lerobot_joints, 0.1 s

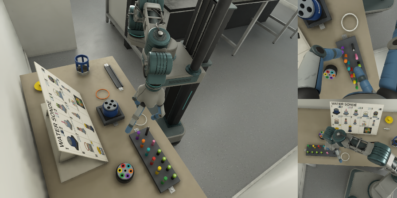R joints 34 -113 44 62 0 74 -48, 292 390 193, 0 -1 -100, -61 79 0, 47, tips 0 -30 158, 124 0 138, 0 36 158, -124 0 138. Torso joints 589. Camera 525 795 819, -32 -57 -76, -94 31 16
{"j1.pos": 34.0, "j2.pos": -112.7, "j3.pos": 44.4, "j4.pos": 62.4, "j5.pos": -0.4, "j6.pos": 73.6, "j7.pos": -48.5, "grip.pos": 29, "thumb_x.pos": 0.0, "thumb_y.pos": -29.8, "thumb_z.pos": 157.8, "index_x.pos": 124.1, "index_y.pos": 0.0, "index_z.pos": 138.1, "middle_x.pos": 0.0, "middle_y.pos": 36.0, "middle_z.pos": 157.9, "ring_x.pos": -124.3, "ring_y.pos": 0.0, "ring_z.pos": 137.7, "t1.pos": 588.7}

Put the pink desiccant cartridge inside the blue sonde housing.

{"j1.pos": 25.7, "j2.pos": -108.3, "j3.pos": 49.6, "j4.pos": 57.8, "j5.pos": -1.0, "j6.pos": 72.4, "j7.pos": -48.4, "grip.pos": 19, "thumb_x.pos": 0.0, "thumb_y.pos": -24.8, "thumb_z.pos": 157.7, "index_x.pos": 124.3, "index_y.pos": 0.0, "index_z.pos": 137.6, "middle_x.pos": 0.0, "middle_y.pos": 23.5, "middle_z.pos": 157.9, "ring_x.pos": -124.3, "ring_y.pos": 0.0, "ring_z.pos": 137.6, "t1.pos": 588.8}
